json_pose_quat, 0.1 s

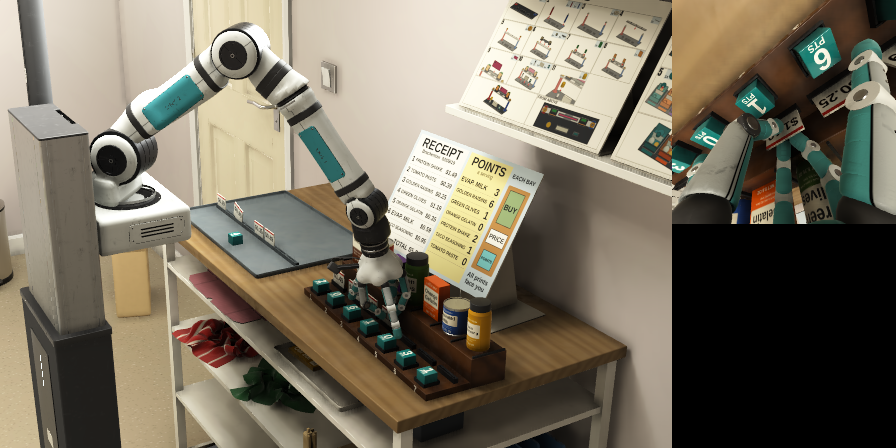R 504 -365 59, 22 -1 -98, 97 -6 22, 14, tips 0 -15 146, 102 -34 138, 9 12 147, -9 12 146, -100 -32 139. Base. Camera -550 -1974 1003, 46 81 -36, 87 -50 0
{"arm": {"position": [0.504, -0.365, 0.059], "rotation": [0.078, 0.724, 0.681, 0.077], "gripper": 0.014, "thumb": [0.000, -0.015, 0.146], "index": [0.102, -0.034, 0.138], "middle": [0.009, 0.012, 0.147], "ring": [-0.009, 0.012, 0.146], "little": [-0.100, -0.032, 0.139]}, "base": [0.000, 0.000, 0.000]}

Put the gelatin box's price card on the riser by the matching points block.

{"arm": {"position": [0.505, -0.365, 0.068], "thumb": [0.000, -0.014, 0.147], "index": [0.111, -0.037, 0.131], "ring": [-0.009, 0.012, 0.147], "little": [-0.109, -0.035, 0.133]}}
